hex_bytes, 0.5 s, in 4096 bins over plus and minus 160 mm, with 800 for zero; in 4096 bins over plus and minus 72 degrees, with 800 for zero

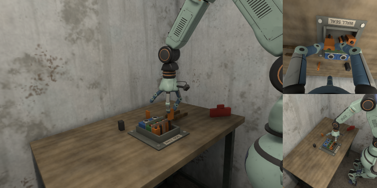R 116 266 770, -2 100 3, -97 -1 -25, 90, tips 0 -25 147, 18 11 147, -97 56 127. Base. Camera 397, -1 24 97, 100 6 0

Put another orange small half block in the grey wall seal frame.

80F7F898F80680180178B800800800800800800800800800800800800
